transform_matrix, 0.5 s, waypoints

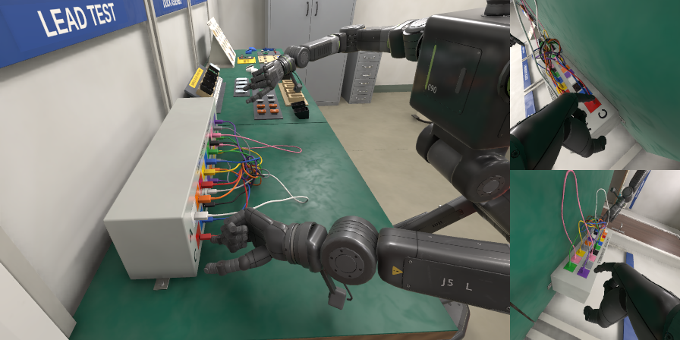R 569 -261 150, 94 -1 -34, 1 100 0, 39, tips 15 21 124, 29 110 121, 6 40 64, -10 37 59, -22 37 55. L 638 334 62, 96 20 -20, -15 96 24, 42, tips 15 -22 124, 30 -117 119, 5 -40 64, -10 -38 58, -22 -38 54. Base. Camera 572 622 431, -2 -83 -56, -100 4 -2
right matrix: -0.340 0.006 0.940 0.569 0.001 1.000 -0.006 -0.261 -0.940 -0.001 -0.340 0.150; gripper: 0.039; thumb: 0.015 0.021 0.124; index: 0.029 0.110 0.121; middle: 0.006 0.040 0.064; ring: -0.010 0.037 0.059; little: -0.022 0.037 0.055
left matrix: -0.241 -0.148 0.959 0.638 0.203 0.959 0.199 0.334 -0.949 0.243 -0.201 0.062; gripper: 0.042; thumb: 0.015 -0.022 0.124; index: 0.030 -0.117 0.119; middle: 0.005 -0.040 0.064; ring: -0.010 -0.038 0.058; little: -0.022 -0.038 0.054
base: 0.000 0.000 0.000

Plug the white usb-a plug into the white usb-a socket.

right matrix: -0.341 0.006 0.940 0.569 0.002 1.000 -0.006 -0.261 -0.940 0.000 -0.341 0.150; thumb: 0.015 0.022 0.124; middle: 0.005 0.041 0.064; ring: -0.010 0.038 0.059; little: -0.021 0.037 0.055
left matrix: -0.242 -0.145 0.959 0.627 0.205 0.959 0.197 0.335 -0.948 0.245 -0.203 0.062; gripper: 0.044; thumb: 0.015 -0.021 0.124; index: 0.033 -0.123 0.115; middle: 0.005 -0.040 0.063; ring: -0.010 -0.037 0.058
